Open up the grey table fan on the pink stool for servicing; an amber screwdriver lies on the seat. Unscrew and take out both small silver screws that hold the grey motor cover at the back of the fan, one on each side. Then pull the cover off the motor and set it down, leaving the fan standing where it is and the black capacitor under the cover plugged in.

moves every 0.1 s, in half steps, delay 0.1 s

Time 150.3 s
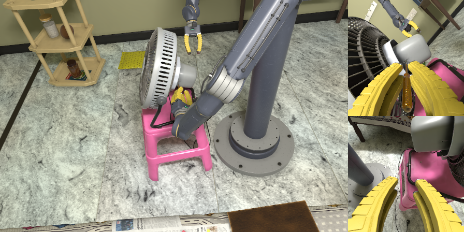C548 R508737577500564423400500499034e529629667 L488731490501502600563578498010e526655413

L504512499498502607500
L502514501500502610500
L500514500500500610500
L498514501499500612500
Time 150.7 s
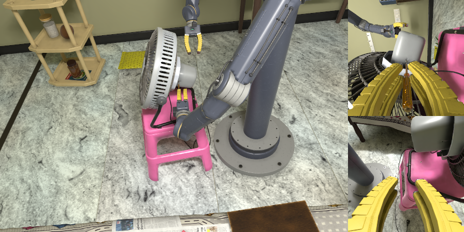C548 R508737577500564423400500499034e529629667 L489734490500503600492600497010e531659412

L494512500497500613500
L492510500497502611500
L490510499498502607500
L487508501499502605500
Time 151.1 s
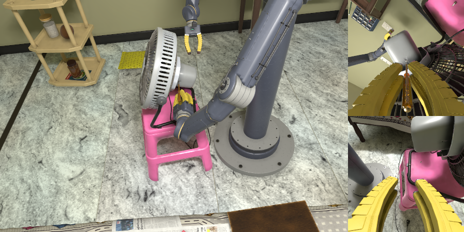C548 R508737577500564423400500499034e529629667 L487736490498504600424564496010e536663414

L487504501498502599500
L488500499498500593500
L490500499499500587500e502506509
L491500502500500577500
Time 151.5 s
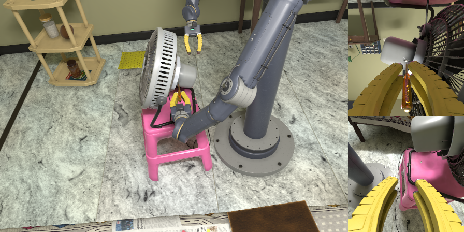C548 R508737577500564423400500499034e529629667 L485737490497503600400501497010e538667417

L491498502500502548500
L498498499499500518500
L501500498
hold
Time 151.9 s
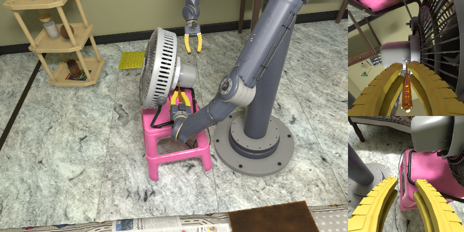C548 R508737577500564423400500499034e529629667 L484737490496503600404472497010e538667419

hold
L499504502
L499506502
hold
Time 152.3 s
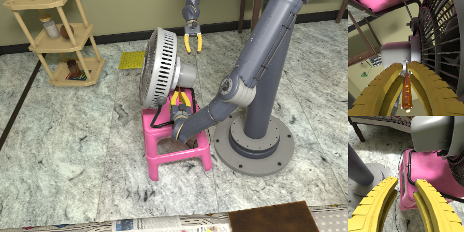C548 R508737577500564423400500499034e529629667 L484737490496503600404472497010e538668419

L499502502
L499500504
L499500504
L500500506
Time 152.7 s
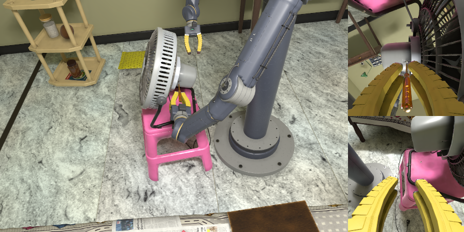C548 R508737577500564423400500499034e529629667 L484738491496503600404472497010e538668420

L500500508
L500500508
hold
hold
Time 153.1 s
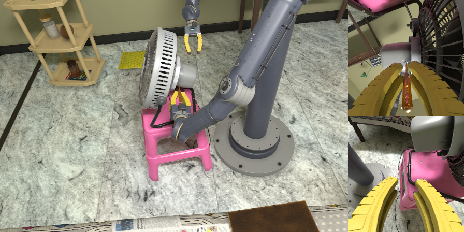C548 R508737577500564423400500499034e529629667 L484738492496502600404472497010e538668420

L501500496
L500500492
L501500490
L500500494
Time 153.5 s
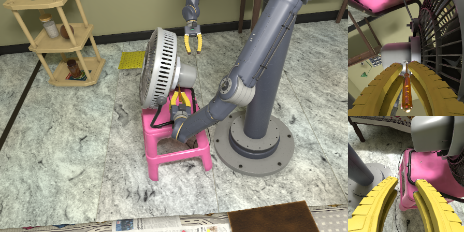C548 R508737577500564423400500499034e529629667 L484738491496503600404472497010e538668420

hold
L499500502
hold
L499500504
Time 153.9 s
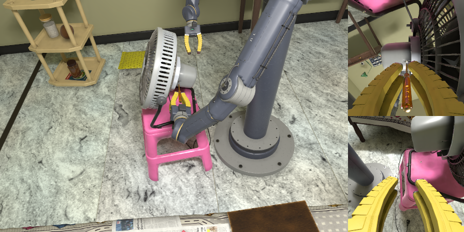C548 R508737577500564423400500499034e529629667 L484738490496503600404472497010e538668420

hold
L501500504
L500500506
L500500508
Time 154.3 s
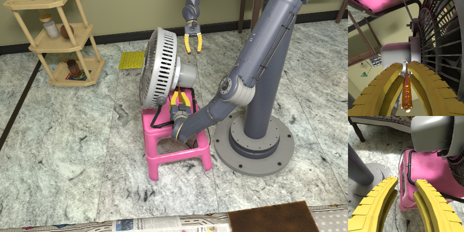C548 R508737577500564423400500499034e529629667 L484738491496503600404472497010e538668420

L500498506
hold
hold
hold
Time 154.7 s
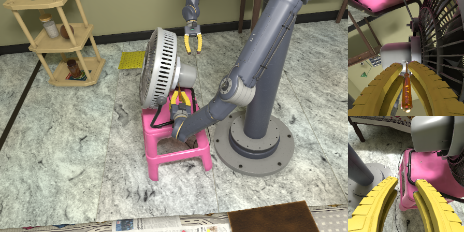C548 R508737577500564423400500499034e529629667 L484737492496503600404472497010e538668420

L504502501501500467500
L508500500499500434500
L510498501499500413500
L512498501500498407500
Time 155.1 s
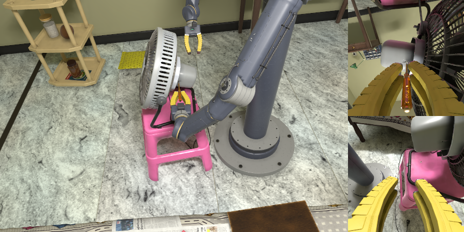C548 R508737577500564423400500499034e529629667 L485738492497504600400502497010e537668419

L512496501502498399500
L514494502502498393500
L510490501501500388500
L510488501501498387500
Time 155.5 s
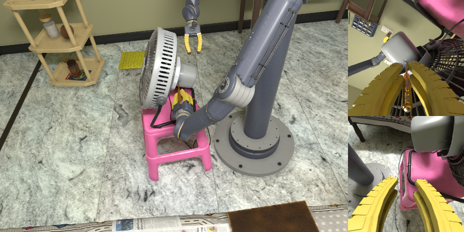C548 R508737577500564423400500499034e529629667 L487737492498505600427568496010e536665416

L506486500503498383500
L504484501503498381500e471474494
L500486500503500381500
L498486499503500383500
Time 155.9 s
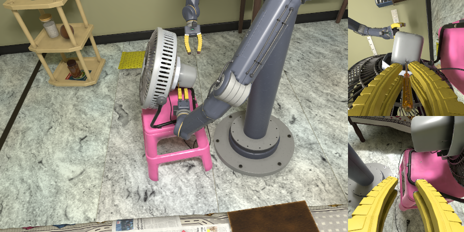C548 R508737577500564423400500499034e529629667 L488734492500503600501600497010e532660413

L494486500501500387500
L491486502501500388500
L491488502501498395500
L492492500502498401500
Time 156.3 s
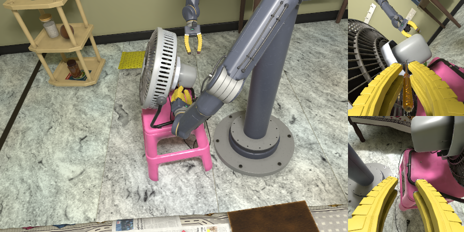C548 R508737577500564423400500499034e529629667 L487731492501502600573568498010e526656414

L490494499502498409500
L488496499501500419500
L493500496500500452500
L500502492501500490500
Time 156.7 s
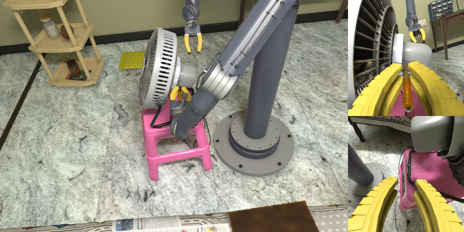C548 R508737577500564423400500499034e529629667 L485730492501500600599514499010e522653416

L503502488499500518500
L505500491499500535500
L507502496500500554500
L511504499500500570500
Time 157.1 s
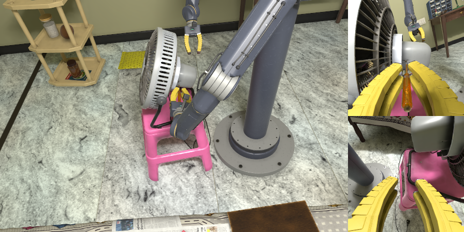C548 R508737577500564423400500499034e529629667 L486730490501501600596529499010e523653416

L509504498499502582500
L508506500499502589500
L508510500499502595500
L508512500498502599500e518512494
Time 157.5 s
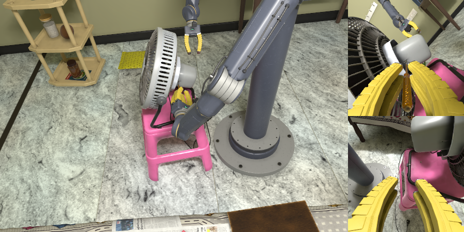C548 R508737577500564423400500499034e529629667 L488731490501502600563578498010e527656413

L504510499497502605500
L502512501498502609500
L500514500499502612500
L498514501499502613500
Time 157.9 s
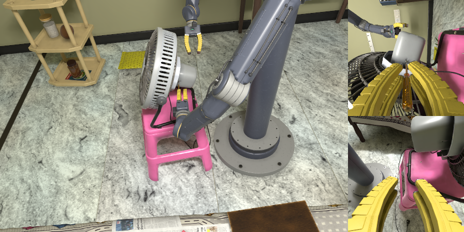C548 R508737577500564423400500499034e529629667 L489734490501504600492600496010e531659413

L494514500499500612500
L492512500499500612500
L490508499498502607500
L487504501497502605500
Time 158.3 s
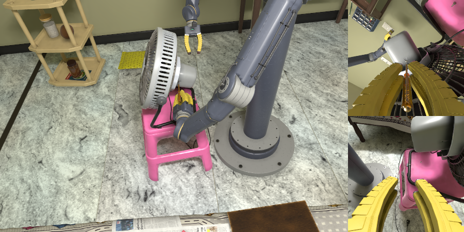C548 R508737577500564423400500499034e529629667 L487736490499504600423564496010e536664415

L487506501498502599500
L490504499500500593500
L490500499499500587500
L492498500498500576500
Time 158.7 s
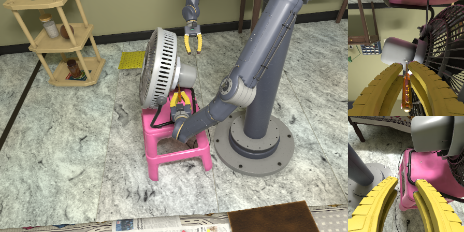C548 R508737577500564423400500499034e529629667 L485737490497504600400501497010e538667417

L491498502500502548500
L498500501499500518500
hold
hold
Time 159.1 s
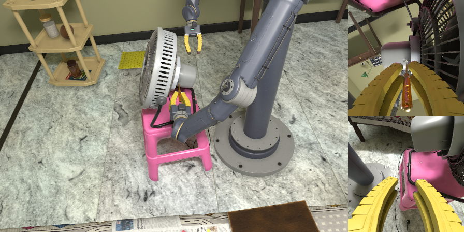C548 R508737577500564423400500499034e529629667 L484737490496504600404472498010e539668419

L500502500
L499506502
hold
L499502504
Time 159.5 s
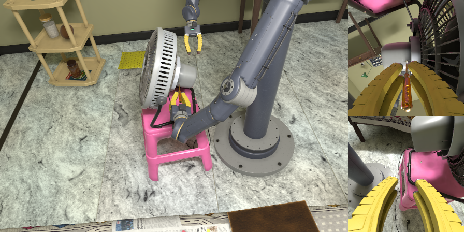C548 R508737577500564423400500499034e529629667 L484738490496503600404472497010e539668419

hold
L499500504
L498500506
L500500508
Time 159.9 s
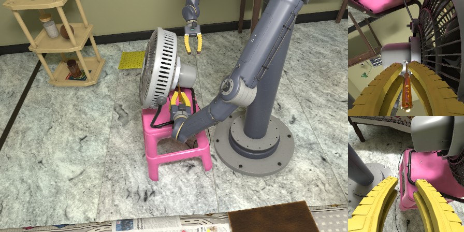C548 R508737577500564423400500499034e529629667 L484738491496504600404472497010e539668419

L500500506
hold
hold
L504500501501500467500e490492497
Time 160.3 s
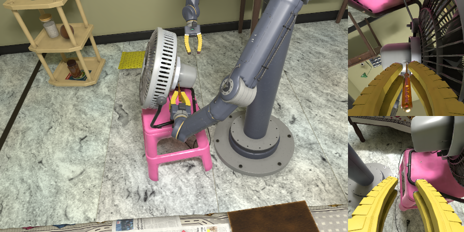C548 R508737577500564423400500499034e529629667 L484738492496504600404472497010e539669420

L508502500501500434500
L510500501501500413500
L512498501500498407500
L515494500500498399500
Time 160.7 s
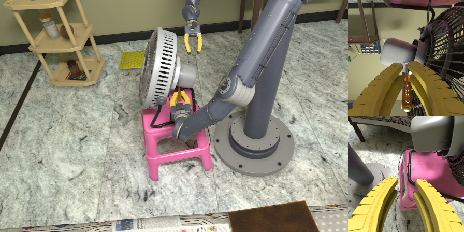C548 R508737577500564423400500499034e529629667 L485738492498504600402518497010e537667419

L515492500502498393500
L510490501501500388500
L508488500502500385500
L506486500503500383500
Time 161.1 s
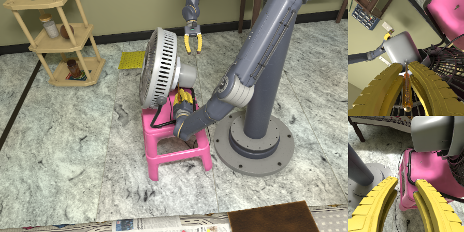C548 R508737577500564423400500499034e529629667 L488736492500505600442581496010e535663415

L504486501502498383500e472476495
L500484500501498380500
L496484501501500382500
L494486500501500387500
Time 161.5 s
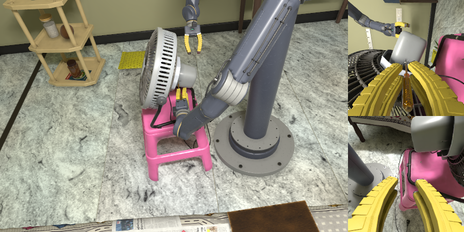C548 R508737577500564423400500499034e529629667 L488733492501503600522597497010e530659414

L494488500503498389500
L492490500501498395500
L489492501502498401500
L489494501502498409500
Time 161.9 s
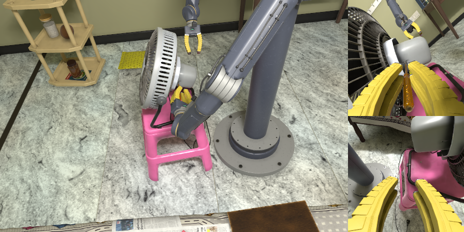C548 R508737577500564423400500499034e529629667 L487731492501501600584555498010e525655415

L492498500501498419500
L493498496500500454500
L498500491501500490500
L503500488499500518500
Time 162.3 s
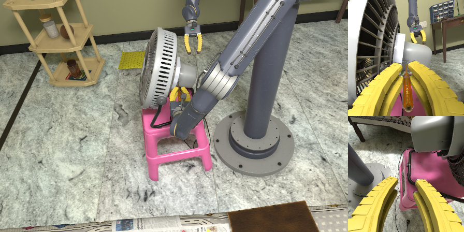C548 R508737577500564423400500499034e529629667 L485730491501500600599513499010e522654417

L506502491499500535500
L505502495500502554500
L509504498500502568500
L509504498499502582500
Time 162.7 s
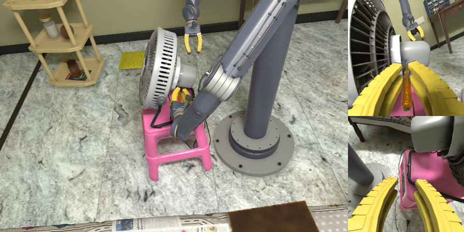C548 R508737577500564423400500499034e529629667 L486730490501500600591541499010e524655415

L511508499499500589500
L508510500499502595500
L508512502498502601500e518512494
L504512501498502607500e516510494
